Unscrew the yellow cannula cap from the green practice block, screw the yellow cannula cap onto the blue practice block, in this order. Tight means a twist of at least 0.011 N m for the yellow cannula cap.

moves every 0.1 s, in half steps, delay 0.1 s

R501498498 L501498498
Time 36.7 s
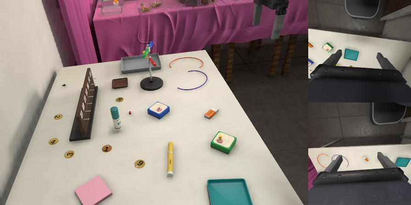C536 R582581444500600500514500401110e657516422 L575584331500600500514500401110e643518291

B505499500
B517498500
B533496500
B546494500
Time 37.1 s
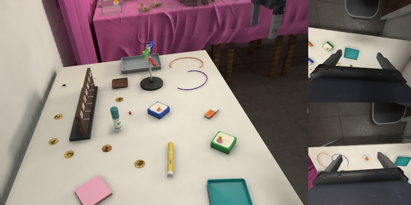C536 R578581444500600500514500401110e654516422 L572584331500600500514500401110e640518291

B553493500
B557492500
L501500498 B552493500
B543494500
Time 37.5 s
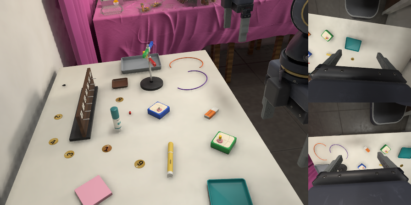C536 R555581443500600500514500401110e633516422 L549585330500600500514500401110e619518291

B528496500
B512498500
hold
hold
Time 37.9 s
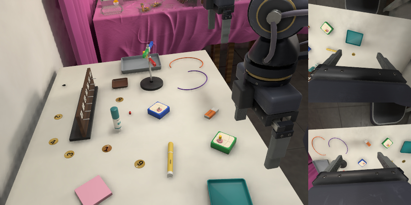C536 R545581443500600500514500401110e621516422 L539585331500600500514500401110e606518291

hold
hold
hold
hold
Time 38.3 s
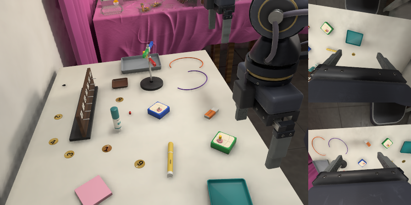C536 R545581443500600500514500401110e620516422 L539585330500600500514500401110e606518291

R502498494500504500460
R500498473500520500460
R495500445500538500460
R493504417502548501460
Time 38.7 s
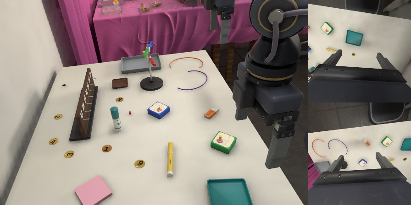C536 R544582438500600500500500400086e621516422 L539585330500600500514500401110e606518291

R490510399502550501460
R490518393500548500460
R490526393500550500460
R490536396499550502463
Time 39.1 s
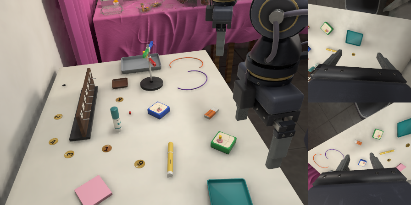C536 R542585420500600500469500405055e621516422 L539584330500600500514500401110e606518291

R492546403499550502500
R492560408499550502500
R493570420500550500500
R494584431499550502500
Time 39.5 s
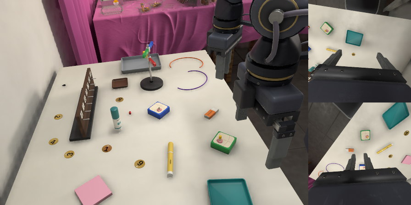C536 R540596400500600501438500422025e614517422 L539585330500600500514500401110e606518291

R495592445499550502500
R499600459499550502500
R499600470499550502500
R500586482499550502500
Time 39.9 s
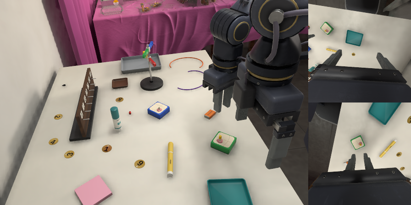C536 R539616389500600500414500448025e602519420 L539585330500600500514500401110e606518291

R501570490500550500500
R501550496500552500500
R501530498499546502500
R503514500499530502500
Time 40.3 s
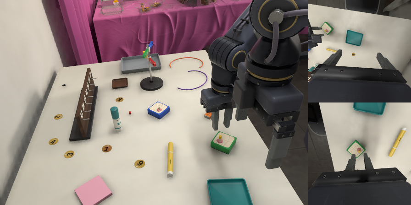C536 R539629388500600500402500483025e593522418 L539585330500600500514500401110e606518291

hold
hold
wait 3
R501496498
hold
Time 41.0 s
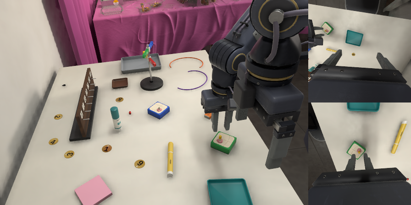C536 R539631388500600500400500491025e592523418 L539585330500600500514500401110e606518291

hold
R503498500
hold
R503500500
R503506500
R503512500
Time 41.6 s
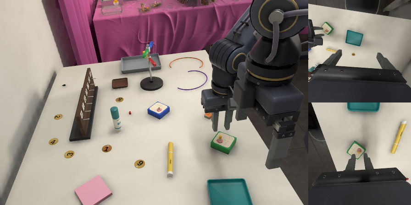C536 R539630388500600500400500491025e592523418 L539585330500600500514500401110e606518291

R504520498
R506526500e480512504
R504528498
R503526500
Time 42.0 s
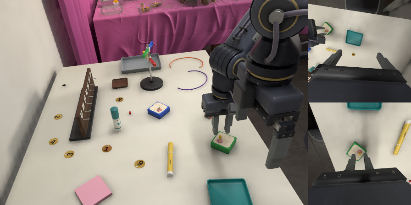C536 R540634388500600500400500491025e590524418 L539585330500600500514500401110e606518291

R503522500
R503514500
R501506498
hold
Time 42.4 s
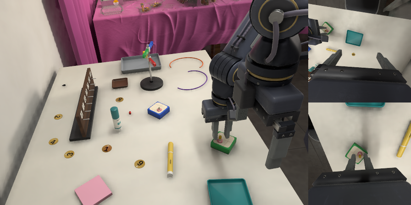C536 R540639388500600500400500491025e587525418 L539585330500600500514500401110e606518291

hold
R503498500500500500495
hold
hold
hold
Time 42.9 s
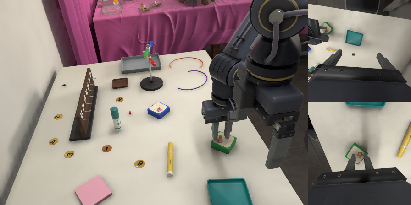C536 R540640388500600500400500491020e587525418 L539585330500600500514500401110e606518291

R501498498500500500495
hold
R501498498502500501495
hold
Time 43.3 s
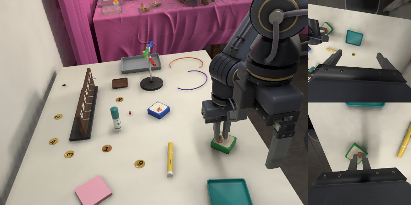C536 R540639388500600500400500491010e587526418 L539585330500600500514500401110e606518291

R503500500500500500497
hold
hold
hold
R503500500500456500497
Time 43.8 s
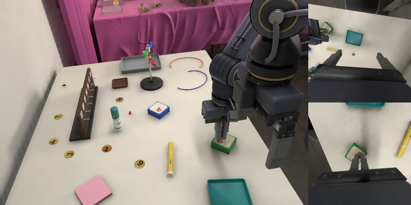C536 R540639388500600500400500491007e587525417 L539585330500600500514500401110e606518291

R503500500500410500500
R503500500500388500500
R503500500500386500500
R500500500501386498500e493516526
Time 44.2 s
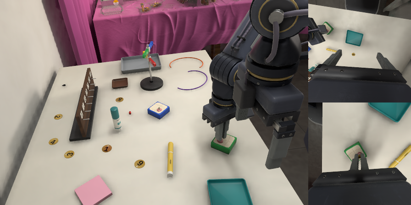C536 R540639388500600500417500444007e586527420 L539585330500600500514500401110e606518291

R500500500501388498500
R500500500500390500500
R500500500500388500500
R501500498500388500500
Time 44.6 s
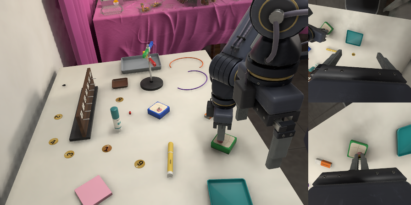C536 R540639388500600500484500401007e586529425 L539584330500600500514500401110e606518291

R501500498500386500500e493518526
R501500498500388500500
R501500498500386500500
R501500498500386500500
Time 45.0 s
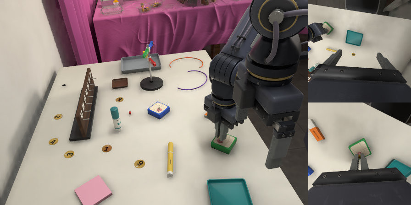C536 R540639388500600500569500427007e585533430 L539585330500600500514500401110e606518291

R501500498500388500500e493520526
R501500498500386500500
R501500498500386500500
R501500498500386500500
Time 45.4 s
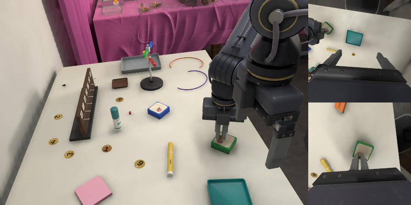C536 R540639388500600500600500500007e584537435 L539585330500600500514500401110e606518291

R501500498500388500500e493526526
R501500498500386500500
R501500498500388500500
R501500498500388500500
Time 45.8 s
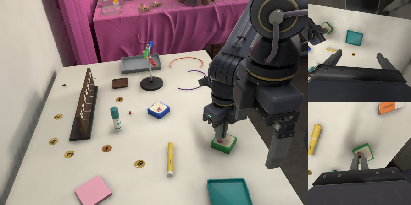C536 R540639388500600500576500565007e583540439 L539585330500600500514500401110e606518291

R501500498500386500500e493530526
R501500498500388500500
R503500500500394500510
R503500500500432500500
